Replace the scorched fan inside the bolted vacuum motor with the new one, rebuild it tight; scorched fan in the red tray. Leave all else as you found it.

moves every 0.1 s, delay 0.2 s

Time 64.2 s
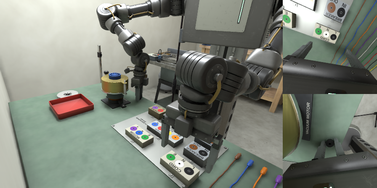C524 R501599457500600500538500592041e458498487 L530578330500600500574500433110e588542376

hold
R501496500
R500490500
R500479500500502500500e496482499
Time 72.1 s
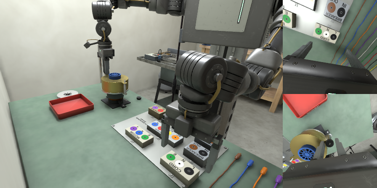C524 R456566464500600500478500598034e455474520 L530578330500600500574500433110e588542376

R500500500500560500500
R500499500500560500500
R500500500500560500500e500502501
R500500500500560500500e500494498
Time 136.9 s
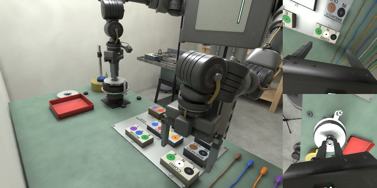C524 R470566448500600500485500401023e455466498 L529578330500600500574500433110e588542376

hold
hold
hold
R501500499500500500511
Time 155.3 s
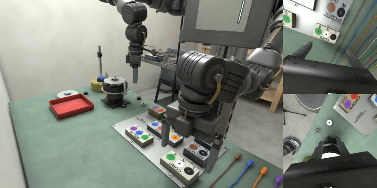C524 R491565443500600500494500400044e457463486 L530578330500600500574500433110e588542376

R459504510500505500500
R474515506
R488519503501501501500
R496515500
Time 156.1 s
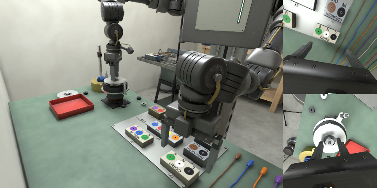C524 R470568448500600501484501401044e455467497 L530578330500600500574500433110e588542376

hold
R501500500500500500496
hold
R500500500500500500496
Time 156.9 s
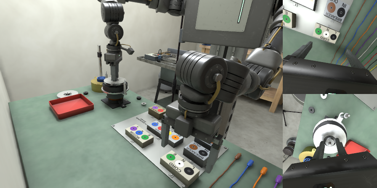C524 R470568448500600500484500401033e455467497 L530578330500600500574500433110e588542376

R500499500500500500496
R500500500500500500496
R501500500500500500496
hold
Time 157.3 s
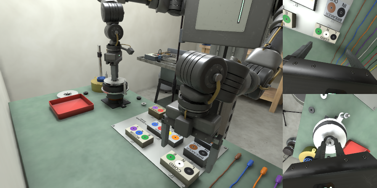C524 R470568448500600500484500401027e455467497 L530578330500600500574500433110e588542376

R500500500500500500496
R500499500
R500496500
R500491500
R500482500
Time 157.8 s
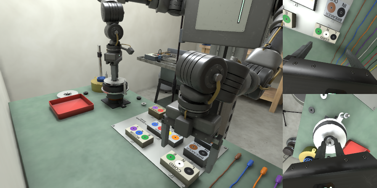C524 R470567448500600500484500401027e455466498 L530578330500600500574500433110e588542376

R501476502
R503478513500502500500
R505487526500504500500
R507502539500507500500e500502536
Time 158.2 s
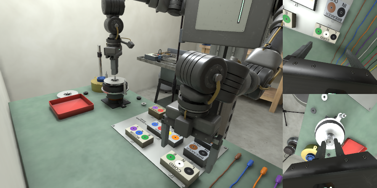C524 R471559450500600500483500401027e455462502 L530578330500600500574500433110e588542376

R508516548500511499500e501513542
R508528549500515499500e502530545
R507537546501518500500e503537541
R506544539501519500500e504538534
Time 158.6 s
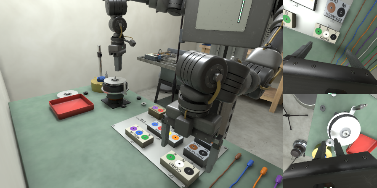C524 R474564468500600500468500405027e455467519 L530578330500600500574500433110e588541376

R505548531500518500500
R504552523500516500500
R503550515499513501500e504531508
R502542508499509501500e503527503
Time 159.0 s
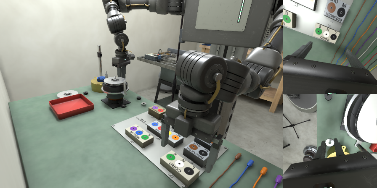C524 R476585482501600501445501417027e457482529 L530578330500600500574500433110e588541376

R501531504500506500500e502521500
R500519501500503500500e500510496
R500511500e500506497
R500504499
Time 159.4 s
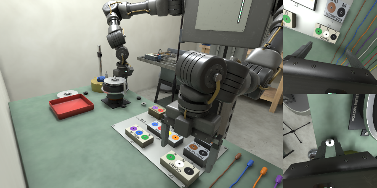C524 R476599485500600500437500423027e458491529 L529578330500600500574500433110e588542376

hold
hold
hold
R500501500500500500513
hold
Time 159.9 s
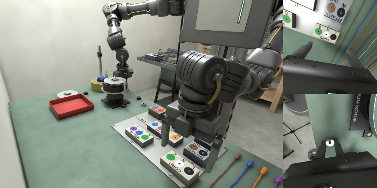C524 R476600484500600500437500423027e458492529 L530578330500600500574500433110e588542376

hold
hold
R501498501
R501492501
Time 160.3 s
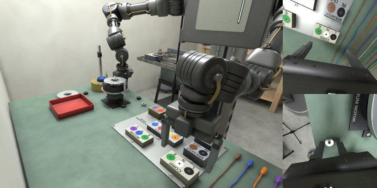C524 R476600484500600500437500423040e458492529 L530578330500600500574500433110e588542376

R501480499
R500466498
R499455494
R499447487
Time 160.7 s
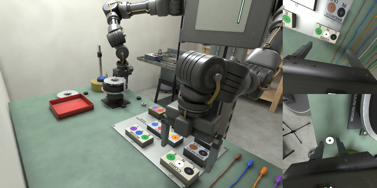C524 R476592484500600500437500423040e458488532 L529578330500600500574500433110e588542376

R497446478e495472488 Le500499500
R495450469e493472476
R493458459e491474465
R492467451e492474453
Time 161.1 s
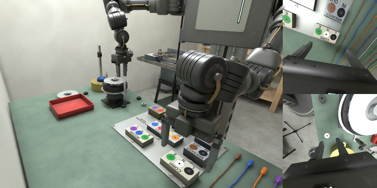C524 R475570476500600500437500423040e457477528 L530578330500600500574500433110e588541376

R492480448e494476448
R492492447e497484446
R493506459
R496518476
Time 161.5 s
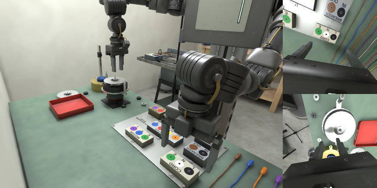C524 R471561454500600500437500423040e454468507 L530578330500600500574500433110e588542376

R498522491
R499518499
R500510501
R501504500
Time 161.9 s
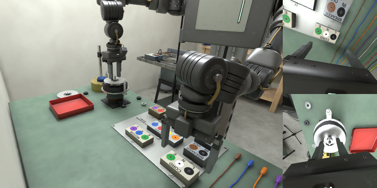C524 R470568448500600501437501423040e454472499 L529578330500600500574500433110e588541376

R501501500
hold
hold
hold
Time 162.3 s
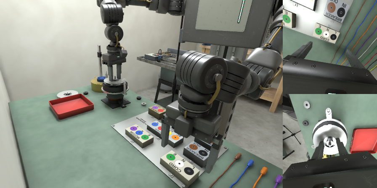C524 R470569448500600500437500423040e454473499 L530578330500600500574500433110e588541376

hold
R500500500
hold
hold
hold
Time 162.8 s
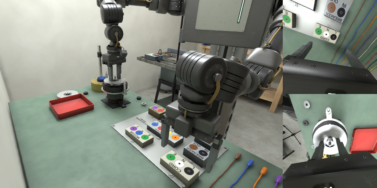C524 R470569448500600500437500423040e454473499 L530578330500600500574500433110e588541376

R500499501500500500460
hold
R500500500
hold
hold
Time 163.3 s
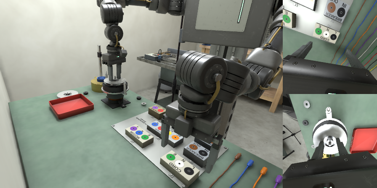C524 R470569448500600500437500423030e454473500 L530578330500600500574500433110e588541376

hold
R500497500
R500493500
R500485500
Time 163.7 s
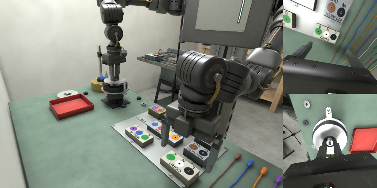C524 R470569448500600500437500423020e454473500 L530578330500600500574500433110e588541376

R501475500
R499471494
R496476483
R491487467
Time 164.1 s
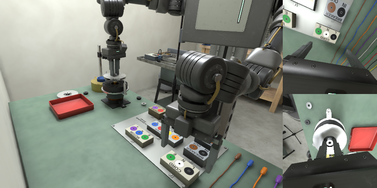C524 R470560447500600500437500423020e455468501 L530578330500600500574500433110e588541376

R486501451e505496457
R485514444
R485524444
R487535450
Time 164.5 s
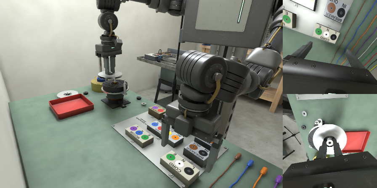C524 R465559429501600501437501423020e457466484 L530578330500600500574500433110e588542376

R488543458
R491550467
R493556475
R495554485
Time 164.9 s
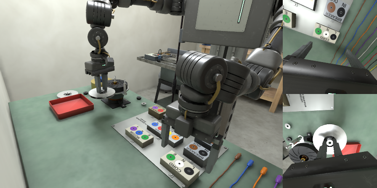C524 R460576411501600501437501423020e463478464 L530578330500600500574500433110e588542376

R498544493
R499531498
R500519501
R500509501
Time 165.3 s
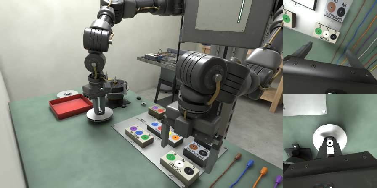C524 R459595406500600500437501423020e468492457 L529578330500600500574500433110e588542376

R500503501
hold
hold
R500501500500500500513
hold
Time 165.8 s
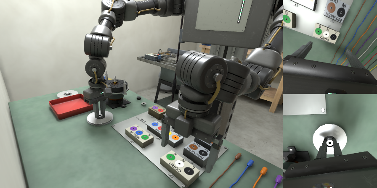C524 R459597406500600500437500423020e469493456 L530578330500600500574500433110e588542376

hold
hold
R500497500
R500492500
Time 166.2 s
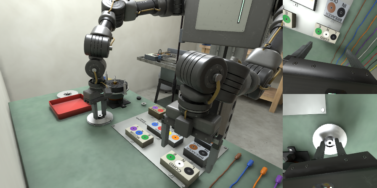C524 R459598406500600500437500423033e469493456 L530578330500600500574500433110e588542376

R501481502
R502469506
R504459514
R507455525
